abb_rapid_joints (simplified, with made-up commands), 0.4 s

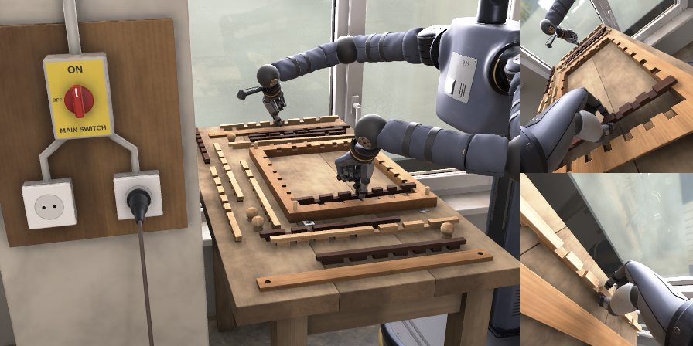R joints 75 59 -85 79 54 -111 99, 488 -514 16, -37 -1 -93, 2 -100 0, 2, tips 15 35 124, 16 59 125, 6 45 63, -10 43 56, -22 42 51. L joints 62 55 -69 108 103 -65 -46, 445 155 26, -5 -3 -100, -1 100 -3, 2, tips 16 -35 124, 16 -59 126, 7 -45 62, -11 -43 56, -22 -42 51. Torso joints 602. Base. Camera 932 1355 587, -18 -91 -37, -98 20 -2
T_ROB_R: MoveAbsJ [75.1,58.7,-85.4,79.1,53.9,-110.8,99.2], v10, fine, tool0;
T_ROB_R: g_MoveTo 2.0;
T_ROB_R: Set_thumb [15.2,34.9,124.2];
T_ROB_R: Set_index [15.8,58.6,125.0];
T_ROB_R: Set_middle [6.5,45.2,63.2];
T_ROB_R: Set_ring [-10.5,43.0,55.6];
T_ROB_R: Set_little [-22.1,42.0,51.1];
T_ROB_L: MoveAbsJ [61.6,55.5,-69.1,107.5,103.3,-65.0,-45.9], v10, fine, tool0;
T_ROB_L: g_MoveTo 1.8;
T_ROB_L: Set_thumb [15.7,-35.0,124.2];
T_ROB_L: Set_index [15.6,-58.6,125.8];
T_ROB_L: Set_middle [6.5,-45.0,62.5];
T_ROB_L: Set_ring [-10.5,-42.5,56.0];
T_ROB_L: Set_little [-22.1,-42.2,51.1];
Set_torso [602.1];
Set_base [0.0,0.0,0.0];

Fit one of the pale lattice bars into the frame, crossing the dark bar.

T_ROB_R: MoveAbsJ [75.2,58.7,-85.4,79.2,53.9,-111.0,99.1], v10, fine, tool0;
T_ROB_R: g_MoveTo 0.0;
T_ROB_R: Set_thumb [16.1,47.7,119.7];
T_ROB_R: Set_index [17.7,45.8,120.5];
T_ROB_R: Set_middle [6.4,45.2,63.0];
T_ROB_R: Set_ring [-10.7,43.3,55.4];
T_ROB_R: Set_little [-21.5,41.3,51.3];
T_ROB_L: MoveAbsJ [62.2,56.8,-71.0,109.5,101.8,-62.0,-46.2], v20, fine, tool0;
T_ROB_L: g_MoveTo 0.0;
T_ROB_L: Set_thumb [17.2,-49.1,119.6];
T_ROB_L: Set_index [17.6,-44.1,120.7];
T_ROB_L: Set_middle [6.5,-44.5,63.2];
T_ROB_L: Set_ring [-10.7,-42.8,55.8];
T_ROB_L: Set_little [-21.7,-42.2,51.0];
Set_torso [600.8];
